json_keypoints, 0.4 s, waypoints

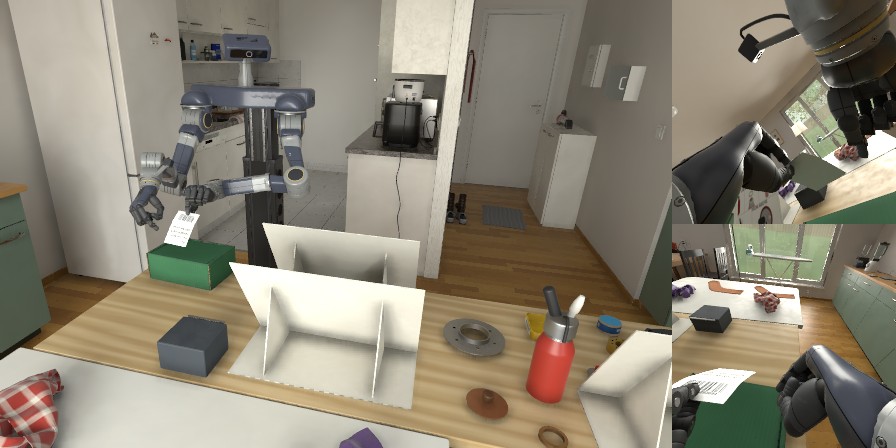R 656 -41 169, 12 49 -87, 97 -25 0, 0, tips 22 43 81, 17 50 124, 6 43 75, -10 40 66, -22 39 60. L 618 57 215, 84 19 -50, -50 -6 -86, 0, tips 16 -40 124, 17 -52 125, 6 -45 66, -10 -41 59, -21 -41 53. Base. Camera 1748 798 687, -91 -21 -36, -24 97 3
{"right": {"points": [641.4, -99.1, 272.7, 646.6, -38.2, 169.0, 665.9, -43.3, 168.9], "thumb": [21.7, 43.0, 81.4], "index": [17.0, 50.0, 124.0], "middle": [6.2, 43.3, 74.5], "ring": [-10.2, 39.8, 66.1], "little": [-22.0, 38.6, 59.9]}, "left": {"points": [517.0, 34.1, 275.4, 613.0, 56.5, 206.2, 623.0, 57.8, 223.4], "thumb": [16.1, -40.3, 124.0], "index": [16.6, -52.2, 125.2], "middle": [6.3, -44.6, 66.0], "ring": [-10.4, -41.4, 59.2], "little": [-21.4, -40.6, 53.3]}, "base": [0.0, 0.0, 0.000]}

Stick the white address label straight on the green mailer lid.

{"right": {"points": [641.3, -99.4, 272.3, 646.5, -38.5, 168.5, 665.9, -43.6, 168.4], "thumb": [21.0, 43.8, 80.4], "index": [17.6, 46.2, 123.7], "middle": [6.2, 43.3, 74.8], "ring": [-10.2, 39.8, 66.0], "little": [-21.8, 38.7, 59.9]}, "left": {"points": [516.6, 34.0, 273.7, 612.9, 56.2, 204.8, 622.9, 57.4, 222.1], "thumb": [16.1, -44.3, 123.0], "index": [17.1, -47.1, 122.9], "middle": [6.2, -44.6, 65.9], "ring": [-10.6, -41.7, 59.2], "little": [-21.0, -40.6, 53.2]}, "base": [0.1, 0.0, 0.000]}
